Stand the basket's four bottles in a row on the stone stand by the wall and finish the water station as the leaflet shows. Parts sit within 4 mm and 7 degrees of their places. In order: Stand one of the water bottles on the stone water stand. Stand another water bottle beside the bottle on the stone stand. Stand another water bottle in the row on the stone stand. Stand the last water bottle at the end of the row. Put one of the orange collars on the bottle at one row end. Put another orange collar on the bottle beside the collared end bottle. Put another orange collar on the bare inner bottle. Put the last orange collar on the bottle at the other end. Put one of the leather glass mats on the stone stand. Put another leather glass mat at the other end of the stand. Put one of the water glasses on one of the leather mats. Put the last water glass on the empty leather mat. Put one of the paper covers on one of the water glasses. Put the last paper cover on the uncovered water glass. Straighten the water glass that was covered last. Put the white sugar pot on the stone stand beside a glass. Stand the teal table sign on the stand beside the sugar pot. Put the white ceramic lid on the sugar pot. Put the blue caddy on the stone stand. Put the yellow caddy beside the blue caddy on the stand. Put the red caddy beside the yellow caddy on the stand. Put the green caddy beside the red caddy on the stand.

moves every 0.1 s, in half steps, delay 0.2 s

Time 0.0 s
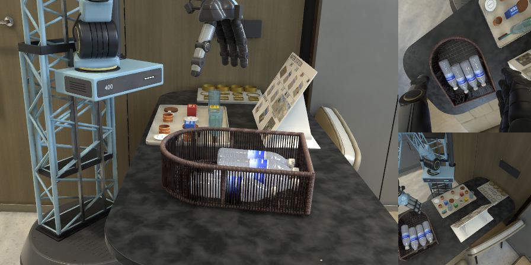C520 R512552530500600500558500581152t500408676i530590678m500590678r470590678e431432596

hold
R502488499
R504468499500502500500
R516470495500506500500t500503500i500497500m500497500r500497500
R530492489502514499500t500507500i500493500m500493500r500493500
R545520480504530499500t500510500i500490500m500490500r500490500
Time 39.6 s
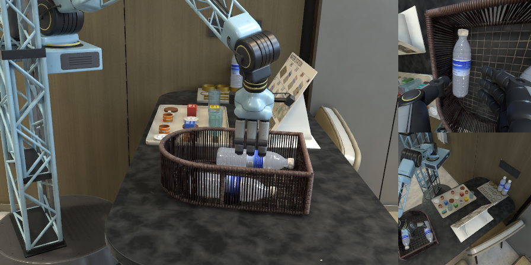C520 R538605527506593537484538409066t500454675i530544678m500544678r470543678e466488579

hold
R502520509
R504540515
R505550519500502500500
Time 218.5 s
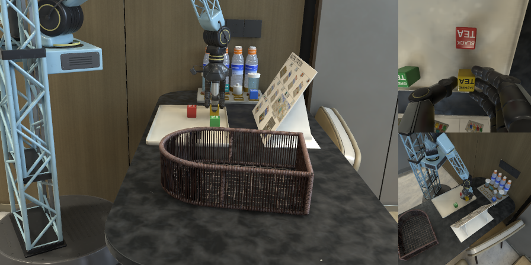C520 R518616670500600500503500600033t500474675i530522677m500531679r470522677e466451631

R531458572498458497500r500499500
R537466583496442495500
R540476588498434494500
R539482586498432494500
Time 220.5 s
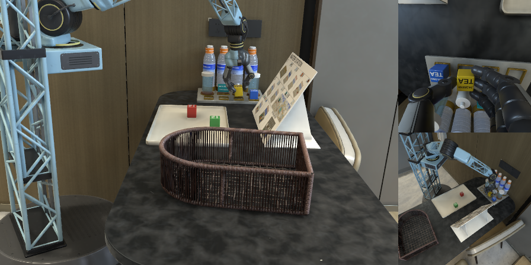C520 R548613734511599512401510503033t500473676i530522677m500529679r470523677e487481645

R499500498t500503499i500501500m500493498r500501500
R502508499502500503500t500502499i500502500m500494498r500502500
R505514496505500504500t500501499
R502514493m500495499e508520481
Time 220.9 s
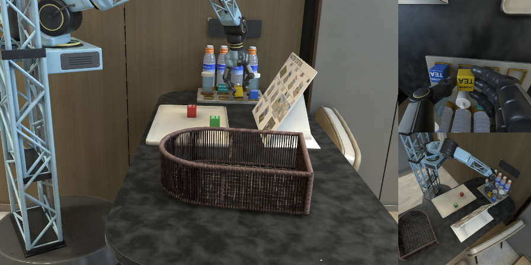C520 R548613734510599512401510503034t500472676i530523677m500529679r470523677e487481645

R497506492501502502500t500504499m500494499e503510485
R494502495500502503500t500507499i500498500m500492499r500499500e502506496
R497502500498500504500t500510497i500497499m500491497r500497499e502504506
R500502500495500504500m500491497e504508512
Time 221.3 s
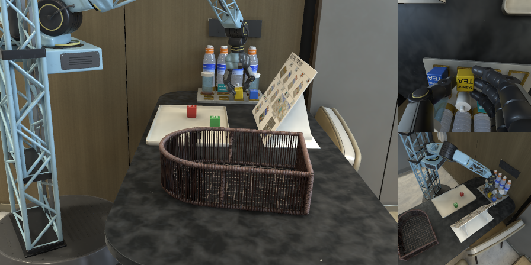C520 R548615732509599514400508504034t500472676i530523677m500529679r470524677e488484642

R501502502494500505500t500507498i500499500m500492498r500499500e507512515
R502504503493500508500t500505499
R502504503493500508500m500493498
R502504503492500506500t500504499i500501500r500501500
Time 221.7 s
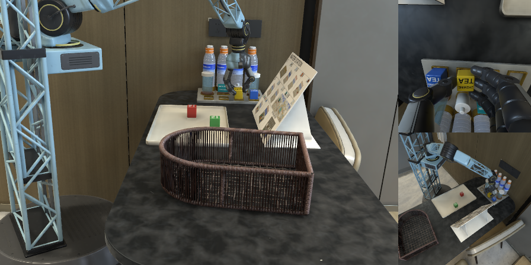C520 R548616733505599510400505504033t500473676i530521677m500529679r470522677e489486644

R501502504494500505500t500503499
R502504506494500505500i500502500r500502500
R504504505494500505500t500502499i500501500m500496499r500501500
R504504505495500504500t500501500i500499500m500499500r500499500
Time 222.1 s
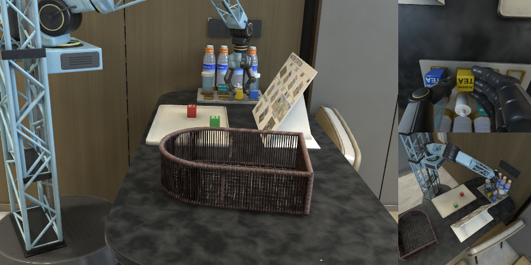C520 R549617733501600505400501504034t500472676i530522677m500529678r470523677e490489648

Rt500501500i500499500m500501500r500499500
R500500500498500501500t500499500i500501500m500501500r500501500
R500500500498500501500m500501500
Rt500499500i500502500m500501500r500502500
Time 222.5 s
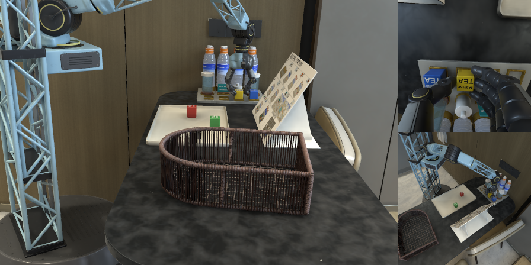C520 R549617734499600503400499504036t500471676i530522677m500531679r470523677e491491650

Rt500497500i500503500m500503500r500503500
R498498501t500495500i500507501m500504500r500506501
Rt500496500i500507501m500502500r500506501
Rm500500499r500505501
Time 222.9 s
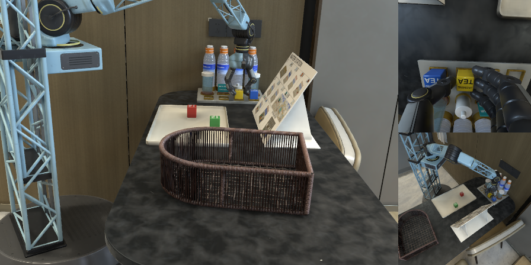C520 R549617734498600503400498504042t500468676i530526677m500533679r470526677e491491651

Ri500503500m500498499r500503500
R499496498i500502500r500502500
R495480494t500498500i500503500m500501500r500503500
R490462487500502500500
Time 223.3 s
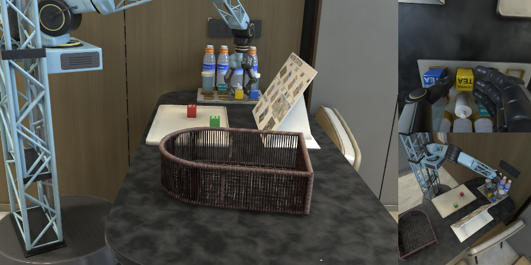C520 R549617734498600503400498504043t500466676i530531678m500532678r470531678e491490651

R475452468500510500500
R458454449498522501500
R443460430498540501500
R430468420500558500500e451414450
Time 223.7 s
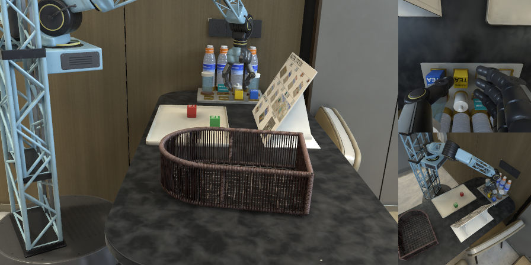C520 R542607726499600502401499515046t500464676i530534678m500533678r470533678e486480645

R425476414500568500500
R426482411498570501500
R427490413500570503500
R427494413500570503500
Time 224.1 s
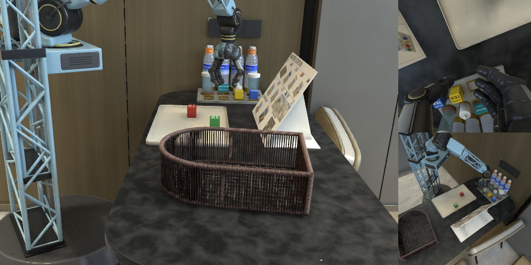C520 R529603710501600502416500555046t500464676i530534678m500533678r470533678e474461637

R426498411498570504500
R427502413497570502500e445442492
R428508414498570501500e449448497
R427512413500568503500
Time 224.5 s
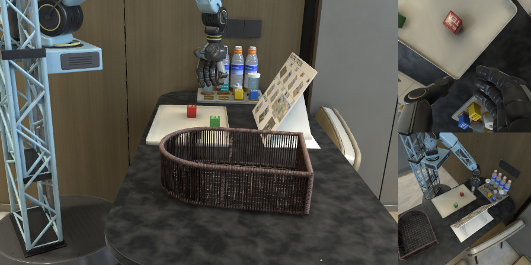C520 R513603692501600501455500589046t500464676i530534678m500533678r470533678e462446634

R429522416500560503500
R435532424500548503500
R455536446498528501500
R474534470498512501500
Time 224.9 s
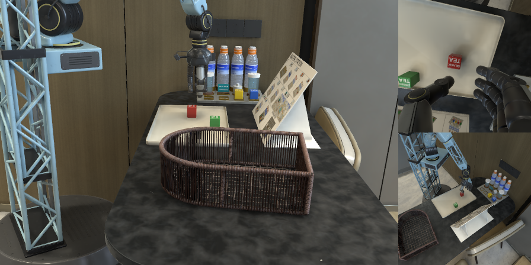C520 R498607674501600501497499600046t500464676i530534678m500533678r470533678e454438635

R489524489
R496512495498500501500
hold
R500500500
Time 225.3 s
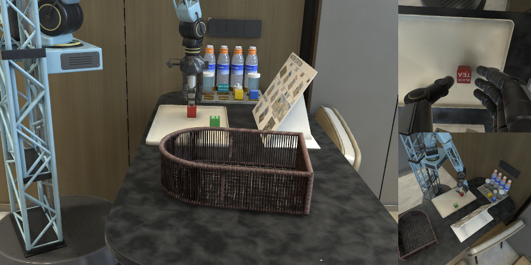C520 R495612670500600500503500600046t500464676i530534678m500533678r470533678e455439636

hold
hold
R501514502
R501528502
R501534502
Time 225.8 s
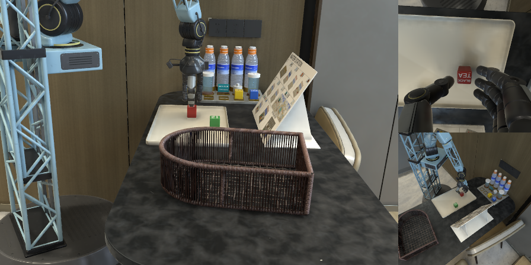C520 R495613670500600500503500600046t500464676i530534678m500533678r470533678e456440637

R500528500t500503500i500498500m500498500r500498500
R499518498t500506500i500495500m500495500r500495500
R500508500r500495500
Rt500506500i500495500m500495500r500495500
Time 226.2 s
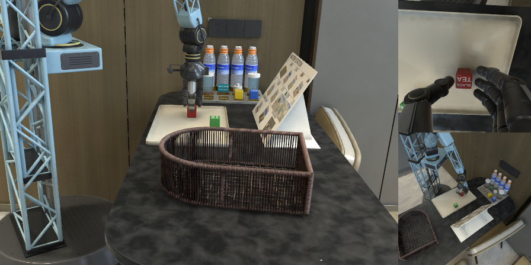C520 R495619670500600500503500600044t500465676i530533678m500533678r470533678e460444639

R500502500i500495500m500495500r500495500
Rt500504499i500499500m500498500r500499500
Rt500507498i500499499m500497499r500498499
Rt500510497i500498499m500495499r500498499
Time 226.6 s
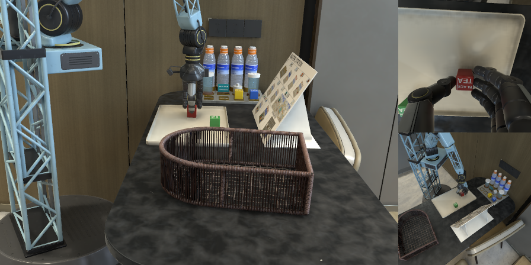C520 R495620670500600500503500600035t500470676i530527678m500528678r470526678e461444640

Rt500508497m500495498
R500498500t500509497i500496499m500491497r500496499
R501480502t500507498m500490498
R503460508500498500500
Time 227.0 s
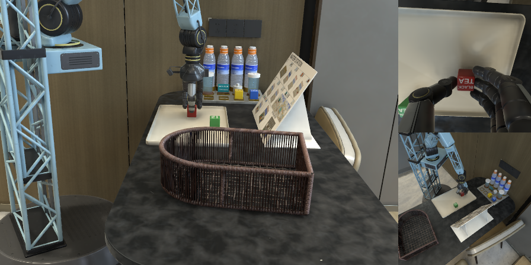C520 R495620670500600500503500600034t500474675i530525677m500530678r470525677e461444640

R512450526499490498500i500499500m500489498
R525452549499480498500m500489497
R538458569498460497500e500500500
R545464581496442495500e511510504
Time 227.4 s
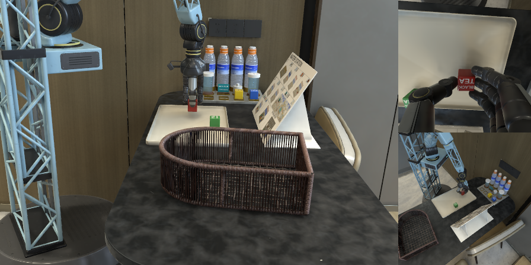C520 R498611676501600500495501600033t500474675i530522677m500530679r470522677e456440639

R548474587496432495500e521518511
R546482588498430494500
R546488586499430493500
R545492584501430492500
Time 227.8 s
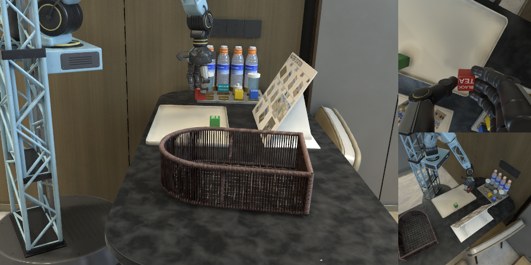C520 R506605691504600498457503590033t500474675i530522677m500530679r470522677e460443640

R546496586501430492500
R546500586502432493500
R548504584504432492500
R547510583504432492500e549562495
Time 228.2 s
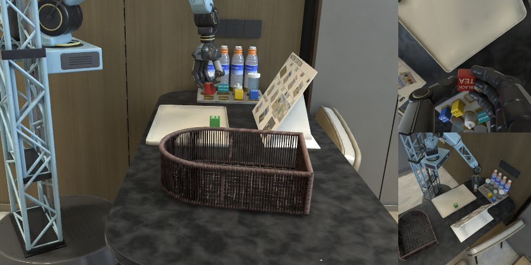C520 R516603709510600502418507557033t500474675i530522677m500530679r470522677e468451642

R548520584505438494500e553572499
R547532580505450496500e551576513
R534538560503470498500e539560521
R517534535502486496500e525538519
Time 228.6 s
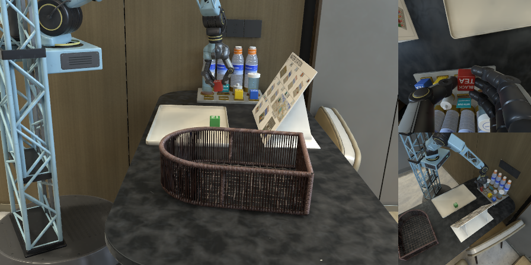C520 R527607727510599510401509513033t500474675i530522677m500530679r470522677e479466643

R505522514e511516511
R501510504e504506505
R501502502e498500501
Re498498501
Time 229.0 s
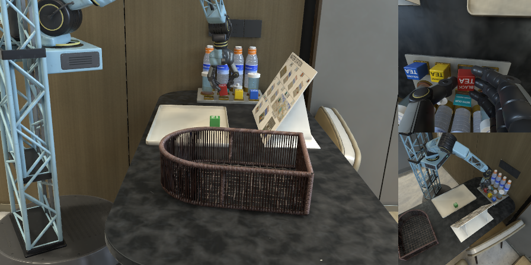C520 R530613734511599511401510503033t500474675i530522677m500530679r470522677e482472645

hold
hold
R502504499501498504500
R504508499502498509500
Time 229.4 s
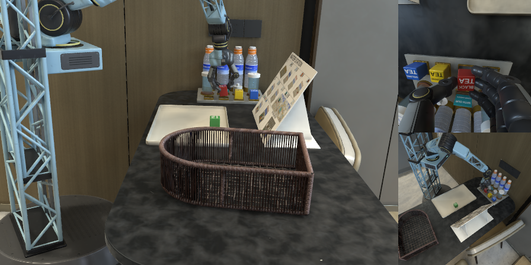C520 R531613734511599512401511503033t500474675i530522677m500530679r470522677e482472646

R507512499501498512500
R506510498501498512500
R499506496t500506499m500489497
R495504494500500503500
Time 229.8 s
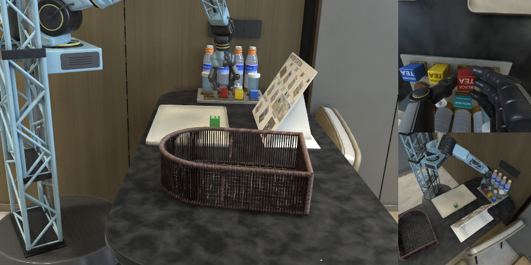C520 R531615734505599513400505502033t500474675i530522677m500530679r470522677e485478642

R495502496497500502500
R499502498496500505500t500506499
R500502500495500506500t500506499
R500502503492500506500t500505498r500501500
